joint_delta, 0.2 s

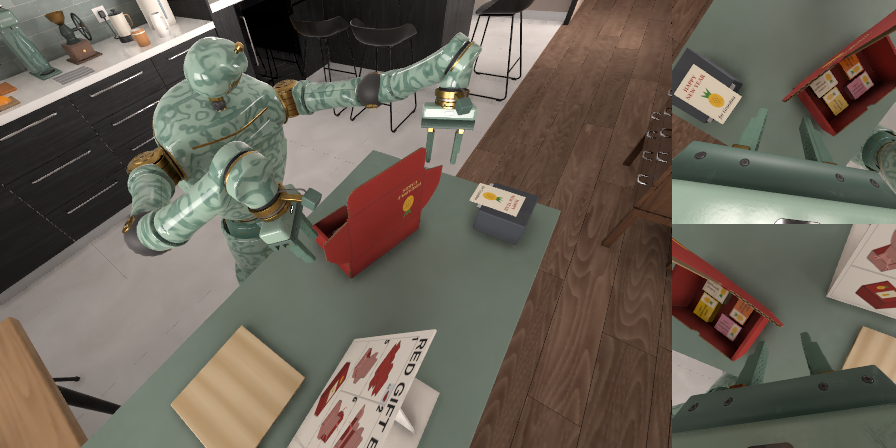R joints 118 21 -63 68 131 -128 -129, 671 -116 196, 22 23 -95, 68 -74 -2, 46. L joints 118 23 -50 40 130 -141 -165, 715 266 196, 15 -29 -95, -84 -54 3, 46. Torso joints 135. Base. Camera 1008 -286 674, -53 38 -76, 69 71 -12

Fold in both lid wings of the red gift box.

R493446510429451518462495 L496459510469438548471495 B500500500
